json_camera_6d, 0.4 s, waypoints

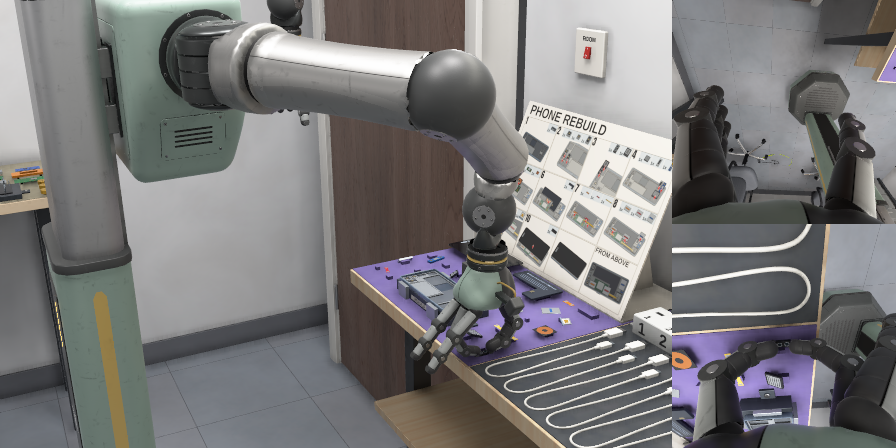R 225 198 1278, 2 94 33, -92 15 -37, 11, tips 0 -16 129, 23 102 129, 0 13 131, -23 103 129. L -95 -243 1799, 4 94 34, 40 29 -87, 126, tips 0 76 145, 23 -74 147, 0 -74 147, -23 -74 147. Base. Camera 632, -4 -94 -34
{"right": {"position": [0.225, 0.198, 1.278], "rotation": [0.395, 0.301, -0.868, -0.918, 0.149, -0.367], "gripper": 0.011, "thumb": [0.000, -0.016, 0.129], "index": [0.023, 0.102, 0.129], "middle": [0.000, 0.013, 0.131], "ring": [-0.023, 0.103, 0.129]}, "left": {"position": [-0.095, -0.243, 1.799], "rotation": [0.916, -0.171, 0.363, 0.399, 0.295, -0.868], "gripper": 0.126, "thumb": [0.000, 0.076, 0.145], "index": [0.023, -0.074, 0.147], "middle": [0.000, -0.074, 0.147], "ring": [-0.023, -0.074, 0.147]}, "base": [0.000, 0.000, 0.000]}

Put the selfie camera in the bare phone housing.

{"right": {"position": [0.225, 0.196, 1.278], "rotation": [0.395, 0.301, -0.868, -0.918, 0.148, -0.367], "gripper": 0.000, "thumb": [0.000, -0.014, 0.128], "index": [0.023, 0.095, 0.135], "middle": [0.000, 0.008, 0.129], "ring": [-0.023, 0.096, 0.134]}, "left": {"position": [-0.095, -0.243, 1.799], "rotation": [0.916, -0.171, 0.363, 0.399, 0.295, -0.868], "gripper": 0.126, "thumb": [0.000, 0.076, 0.145], "index": [0.023, -0.074, 0.147], "middle": [0.000, -0.074, 0.147], "ring": [-0.023, -0.074, 0.147]}, "base": [0.000, 0.000, 0.000]}
